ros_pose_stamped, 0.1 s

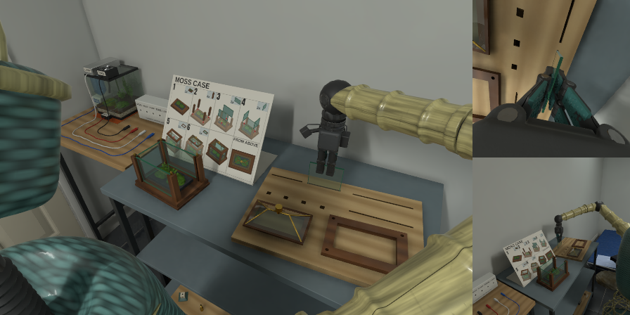R 733 -275 93, 0 0 -100, 100 -9 0, 4. Camera -18 -289 660, 75 30 -59, 34 -94 -5
pose: {position: {x: 0.7326, y: -0.2753, z: 0.0928}, orientation: {x: -0.739, y: -0.674, z: 0.001, w: 0.001}}
gripper: {position: 0.0036}

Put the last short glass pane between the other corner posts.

pose: {position: {x: 0.7328, y: -0.2759, z: 0.1043}, orientation: {x: -0.739, y: -0.673, z: 0.001, w: 0.001}}
gripper: {position: 0.0000}
